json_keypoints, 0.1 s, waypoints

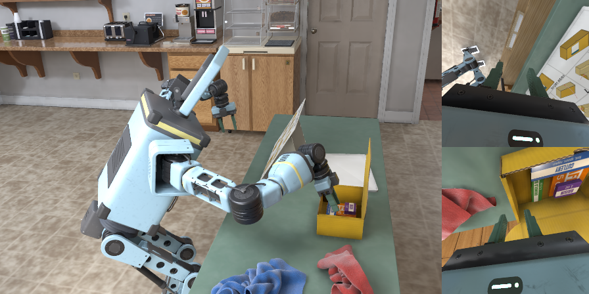R 594 -450 129, 38 -21 -90, 50 86 1, 36. L 412 306 160, 20 -10 -98, 91 -34 22, 50. Base. Camera -70 -1663 952, 20 89 -40, 97 -24 -5
{"right": {"points": [549.5, -424.4, 237.0, 580.4, -474.1, 128.5, 608.6, -425.5, 128.8]}, "left": {"points": [388.2, 317.5, 276.6, 443.9, 293.7, 167.3, 380.1, 317.4, 151.9]}, "base": [0.0, 0.0, 0.000]}

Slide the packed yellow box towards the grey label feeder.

{"right": {"points": [579.3, -368.7, 237.0, 613.5, -416.4, 128.6, 638.5, -366.1, 128.9]}, "left": {"points": [388.7, 316.8, 276.9, 444.2, 292.9, 167.5, 380.6, 317.1, 152.2]}, "base": [-6.2, -20.9, -0.055]}
